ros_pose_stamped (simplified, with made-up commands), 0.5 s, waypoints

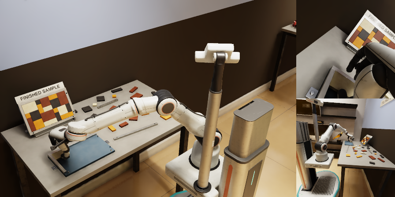R 493 637 886, 20 0 -98, 98 1 20, 30, tips 20 30 162, 23 102 158, 9 62 94, -14 59 83, -32 58 75. Base. Camera -754 1153 1982, 64 -57 -52, -66 -75 2
pose: {position: {x: 0.4934, y: 0.6369, z: 0.8857}, orientation: {x: 0.701, y: 0.706, z: 0.071, w: 0.070}}
gripper: {position: 0.0304}
thumb: {thumb_x: 0.0201, thumb_y: 0.0304, thumb_z: 0.1619}
index: {index_x: 0.0229, index_y: 0.1019, index_z: 0.1579}
middle: {middle_x: 0.0092, middle_y: 0.0624, middle_z: 0.0938}
ring: {ring_x: -0.0137, ring_y: 0.0592, ring_z: 0.0835}
little: {little_x: -0.0317, little_y: 0.0577, little_z: 0.0755}
base: {forward: 0.0000, left: 0.0000, turn_left: 0.000}

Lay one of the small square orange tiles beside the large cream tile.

pose: {position: {x: 0.5423, y: 0.5702, z: 0.9171}, orientation: {x: 0.592, y: 0.802, z: 0.062, w: 0.047}}
gripper: {position: 0.0221}
thumb: {thumb_x: 0.0227, thumb_y: 0.0354, thumb_z: 0.1566}
index: {index_x: 0.0247, index_y: 0.0923, index_z: 0.1547}
middle: {middle_x: 0.0085, middle_y: 0.0618, middle_z: 0.1021}
ring: {ring_x: -0.0146, ring_y: 0.0572, ring_z: 0.0914}
little: {little_x: -0.0296, little_y: 0.0556, little_z: 0.0822}
